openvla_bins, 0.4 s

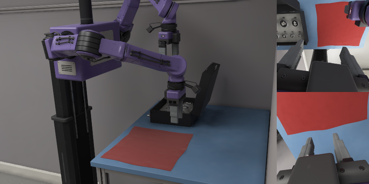R 155 103 1249, 5 96 29, 42 -28 86, 46. L 134 -138 1331, 5 96 28, -59 26 -77, 88. Base. Camera 608, -5 -96 -28

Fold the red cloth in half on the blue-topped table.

128 128 128 128 128 128 125 105 153 130 132 209 152 222 128 128 128
